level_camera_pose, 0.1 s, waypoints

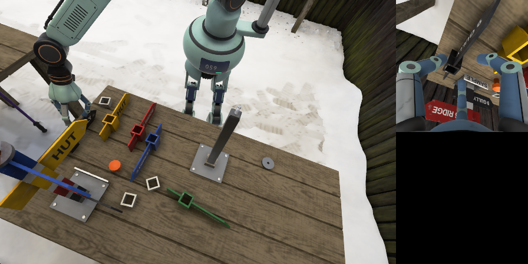R -398 615 394, -11 95 -29, 95 0 -33, 60, tips 0 -38 146, 33 19 146, -33 19 147. Base. Camera 727, 11 86 50, 99 -13 0
R400654348489595471595500467060t500500500i500500500m500500500 B500500500

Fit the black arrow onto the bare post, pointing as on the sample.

R400656348489595471595500467041t500511500i490494500m511494500
